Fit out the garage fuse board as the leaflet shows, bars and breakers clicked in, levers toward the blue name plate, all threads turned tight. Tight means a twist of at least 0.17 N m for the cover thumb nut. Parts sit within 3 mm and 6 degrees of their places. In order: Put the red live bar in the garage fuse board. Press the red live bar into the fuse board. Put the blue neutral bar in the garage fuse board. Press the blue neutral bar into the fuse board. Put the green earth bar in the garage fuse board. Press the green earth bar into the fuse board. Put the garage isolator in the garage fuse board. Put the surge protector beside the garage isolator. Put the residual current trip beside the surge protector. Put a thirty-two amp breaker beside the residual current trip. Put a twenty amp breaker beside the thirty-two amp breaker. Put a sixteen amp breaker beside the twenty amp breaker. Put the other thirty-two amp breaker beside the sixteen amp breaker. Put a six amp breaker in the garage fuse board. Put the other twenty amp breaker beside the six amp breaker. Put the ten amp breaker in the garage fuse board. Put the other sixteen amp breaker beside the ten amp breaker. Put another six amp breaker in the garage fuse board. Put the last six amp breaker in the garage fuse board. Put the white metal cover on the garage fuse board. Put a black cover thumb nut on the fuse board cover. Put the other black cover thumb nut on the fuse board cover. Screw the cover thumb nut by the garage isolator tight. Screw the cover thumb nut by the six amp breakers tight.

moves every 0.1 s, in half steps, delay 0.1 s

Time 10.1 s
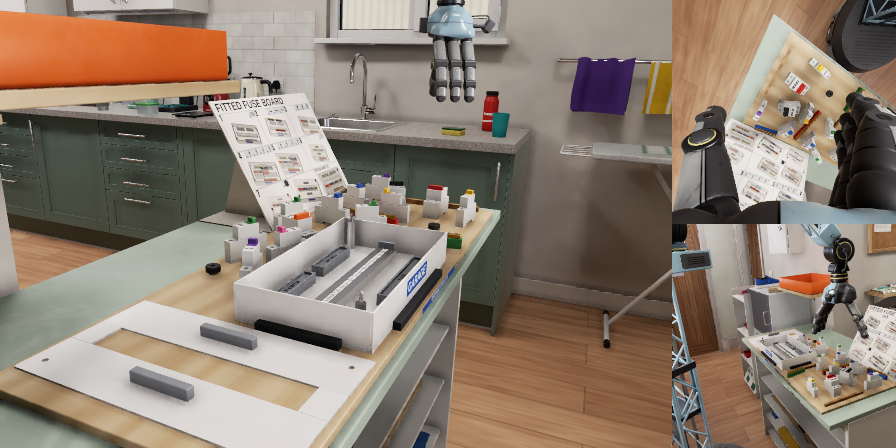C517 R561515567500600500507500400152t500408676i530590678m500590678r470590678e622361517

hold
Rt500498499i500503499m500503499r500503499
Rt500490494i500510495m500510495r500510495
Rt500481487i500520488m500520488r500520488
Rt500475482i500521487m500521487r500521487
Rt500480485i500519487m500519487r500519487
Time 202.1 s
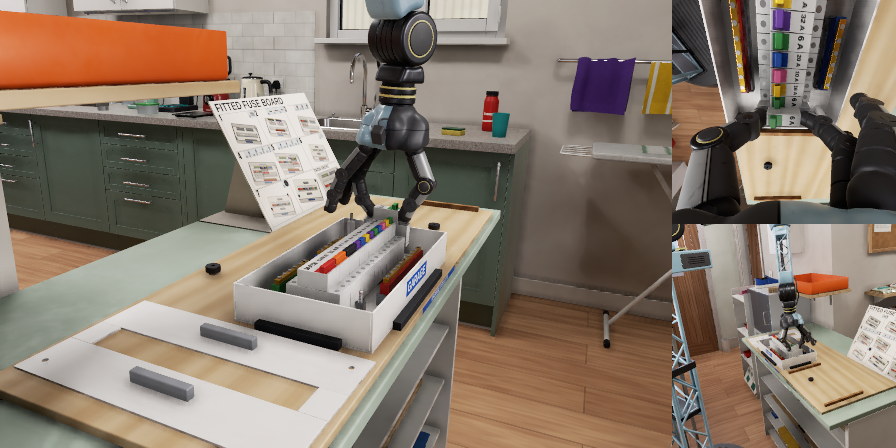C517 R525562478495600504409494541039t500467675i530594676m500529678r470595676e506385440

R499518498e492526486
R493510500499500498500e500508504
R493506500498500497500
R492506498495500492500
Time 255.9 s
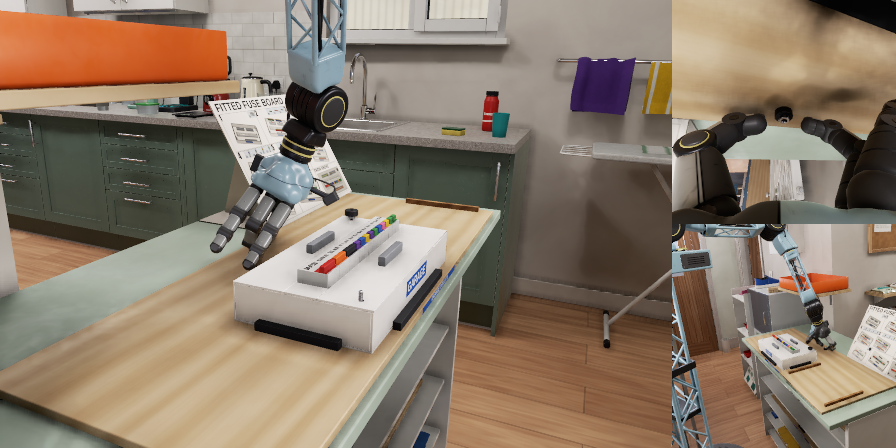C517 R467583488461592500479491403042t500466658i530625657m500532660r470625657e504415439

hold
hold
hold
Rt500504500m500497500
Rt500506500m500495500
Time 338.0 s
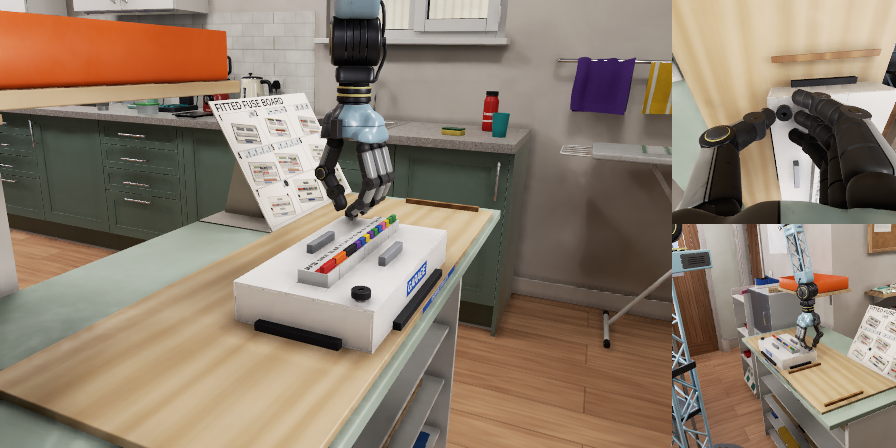C517 R510562492501600500595499468026t500475676i530521677m500525678r470521677e520380466

R498500501498378501500m500499500
R500500500500378500500
R500498500500378500500r500501501
R502498499498378501500
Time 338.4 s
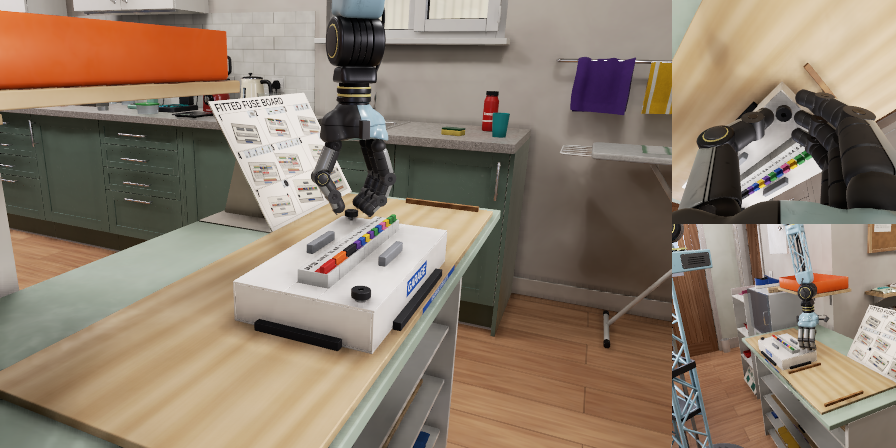C517 R510562493501600500586499551027t500474676i530523678m500524678r470523678e524379472

R503498501498378501500
R503498501498378501500
R502500499498378501500
R500500500497378499500
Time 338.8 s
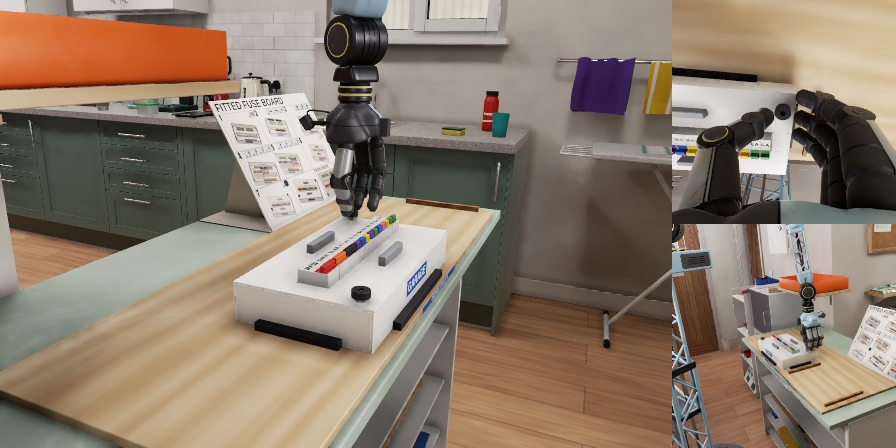C517 R510562493501600500518500598027t500474676i530523678m500524678r470524678e528379477

R501500502499378498500
R501498502500378500500e519502523
R502498499498378501500
R502498503498376501500
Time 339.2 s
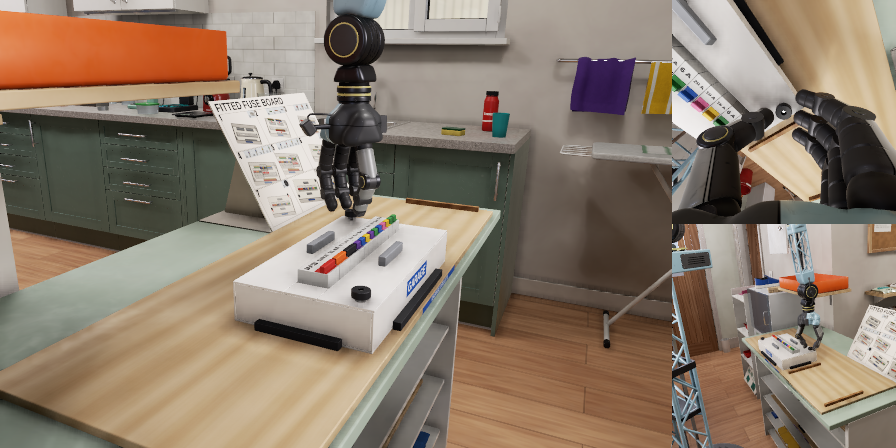C517 R510562493501600500438501579027t500474676i530523678m500524678r470524678e532379481

R502500503500376500500
R499500503500378500500
R498500501499380498500
R499498503499380498500
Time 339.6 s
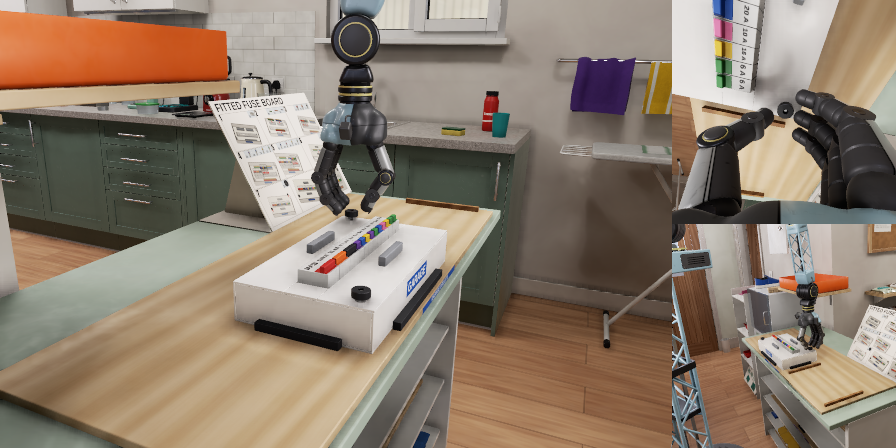C517 R510562493501600500400501503027t500474676i530523678m500524678r470524678e536380487

R499500503500380500500
R498500501498382501500e544512544
R497500499500388500500
R498498501500394500500e545516542
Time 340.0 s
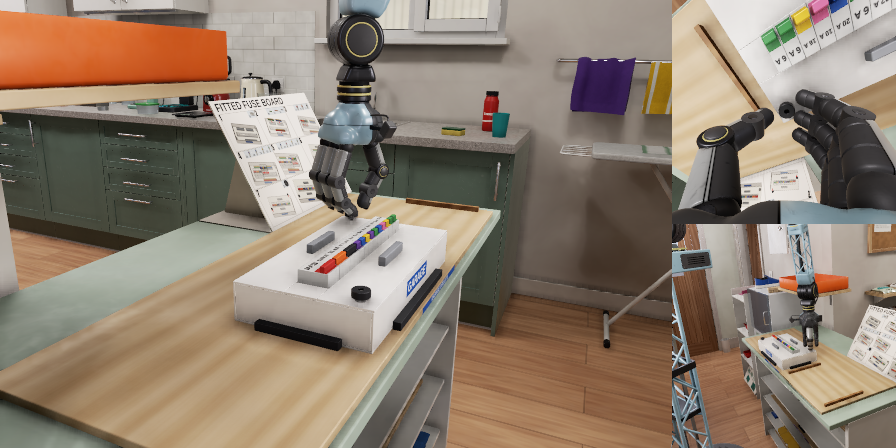C517 R509561493501600500431501428027t500474676i530523678m500524678r470524678e544381494

R497500499500398500500
R499500498499402498500
R499500498498404501500
R499500498498408501500
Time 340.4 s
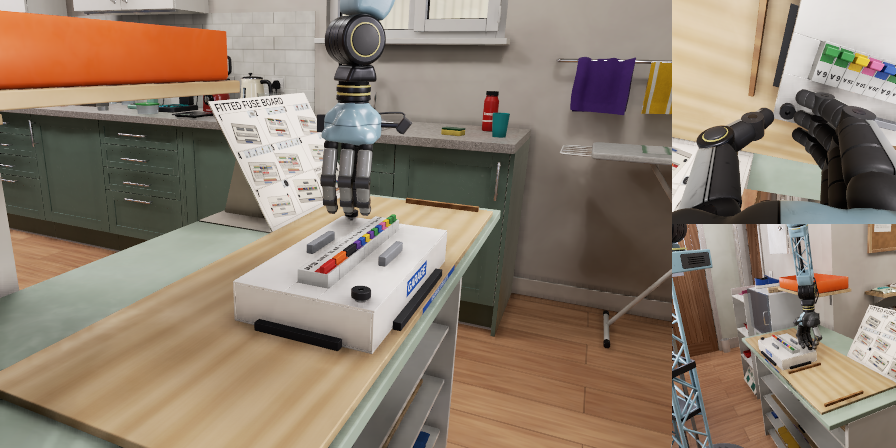C517 R509561493501600501495501400027t500474676i530523678m500524678r470524678e551384501

R499500498500410500500e532514525
R499500498500410500500
R500500496500410500500
R501500497498412501500
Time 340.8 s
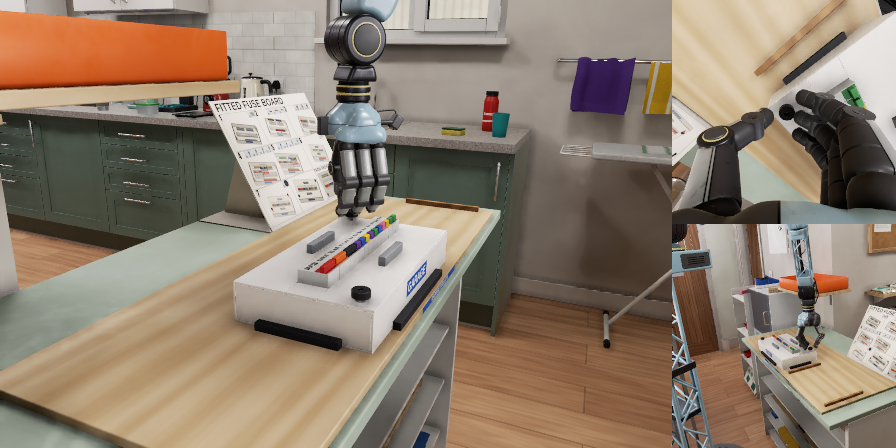C517 R509561493500600500555500417027t500474676i530523678m500524678r470524678e557387505

R501500497500412500500e521512515
R502500499500414500500
R501500497499414498500e529516520
R501500497499418498500e544526529
